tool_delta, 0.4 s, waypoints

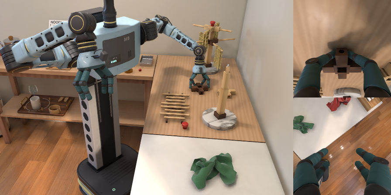R -160 466 776, 17 92 -35, -71 -14 -70, 66, tips 19 -41 131, 19 41 131, -19 41 131, -19 -41 131. L 333 875 1550, 2 96 -28, 100 0 6, 20, tips 19 17 130, 19 -19 131, -19 -58 131, -19 57 132. Base. Camera 897, 0 53 85, 100 0 0

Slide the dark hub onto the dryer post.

R500500500500500500501i500501500m500500500r500500500 L490504475512498498484t500475486i500537477m500548497r500452498 B500500500
